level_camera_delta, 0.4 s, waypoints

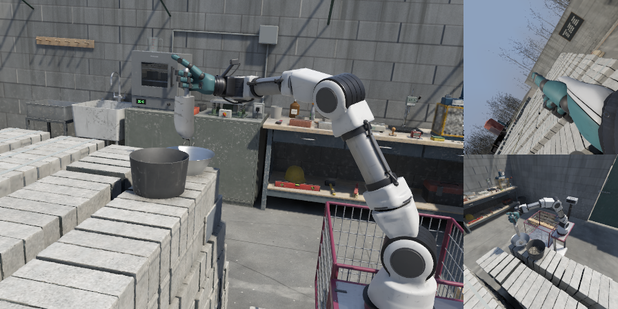R -160 68 1121, -48 -10 -87, -87 -2 49, 0, tips 70 93 80, 22 41 62, 6 39 53, -12 41 47. Camera 1481, 2 26 97, 100 -7 0

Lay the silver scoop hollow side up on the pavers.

R483549517500500500500t495503500i500502497m500503500r500502500
